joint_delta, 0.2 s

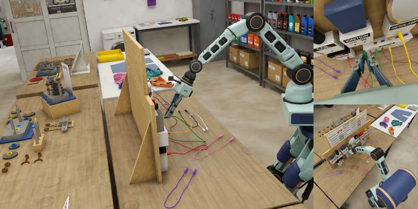R joints -9 35 5 94 10 17 -20, 693 181 210, 53 23 -82, 40 -92 0, 10. Torso joints 359. Base. Camera 365 1752 855, 22 -91 -34, -97 -20 -10

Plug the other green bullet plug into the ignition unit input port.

R501517498470498515499490 B500500500
